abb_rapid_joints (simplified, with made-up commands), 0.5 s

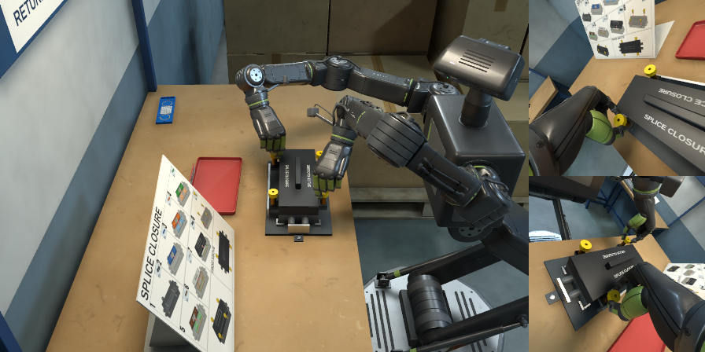R joints 98 21 -83 54 129 -98 -81, 523 -89 93, 0 2 -100, -52 85 1, 10, tips 15 29 124, 15 64 125, 7 45 63, -10 43 56, -22 42 51. L joints 133 12 -112 112 106 -99 146, 393 82 93, 1 1 -100, -50 -87 -2, 10, tips 13 -28 124, 16 -63 125, 7 -45 62, -10 -42 56, -22 -42 51. Torso joints 240. Base. Camera 490 1133 996, 4 -78 -63, -100 -3 -2
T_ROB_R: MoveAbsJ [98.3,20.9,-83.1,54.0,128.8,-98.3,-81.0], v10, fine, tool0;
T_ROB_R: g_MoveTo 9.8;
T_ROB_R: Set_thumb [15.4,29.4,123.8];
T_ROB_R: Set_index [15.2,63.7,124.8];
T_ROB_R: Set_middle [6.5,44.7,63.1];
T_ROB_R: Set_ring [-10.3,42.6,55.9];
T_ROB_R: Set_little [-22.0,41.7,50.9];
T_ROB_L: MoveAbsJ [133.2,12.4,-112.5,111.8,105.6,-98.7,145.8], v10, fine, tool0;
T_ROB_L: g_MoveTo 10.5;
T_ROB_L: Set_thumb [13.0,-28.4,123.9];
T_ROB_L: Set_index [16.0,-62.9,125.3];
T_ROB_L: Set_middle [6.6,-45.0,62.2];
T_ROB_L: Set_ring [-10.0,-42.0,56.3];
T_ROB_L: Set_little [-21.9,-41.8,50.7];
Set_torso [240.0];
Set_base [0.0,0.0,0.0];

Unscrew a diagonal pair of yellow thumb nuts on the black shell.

T_ROB_R: MoveAbsJ [98.4,19.4,-83.2,51.7,128.7,-100.9,-84.5], v20, fine, tool0;
T_ROB_R: g_MoveTo 0.0;
T_ROB_R: Set_thumb [15.9,41.2,120.1];
T_ROB_R: Set_index [16.8,51.4,120.5];
T_ROB_R: Set_middle [6.5,44.8,63.1];
T_ROB_R: Set_ring [-10.5,42.7,55.8];
T_ROB_R: Set_little [-21.7,42.0,51.0];
T_ROB_L: MoveAbsJ [134.1,11.0,-114.1,110.2,108.0,-98.5,147.9], v20, fine, tool0;
T_ROB_L: g_MoveTo 0.0;
T_ROB_L: Set_thumb [18.8,-42.3,119.9];
T_ROB_L: Set_index [17.1,-51.7,121.3];
T_ROB_L: Set_middle [6.6,-45.1,62.1];
T_ROB_L: Set_ring [-10.1,-42.2,56.1];
T_ROB_L: Set_little [-21.6,-41.8,50.5];
Set_base [0.1,-0.2,0.0];
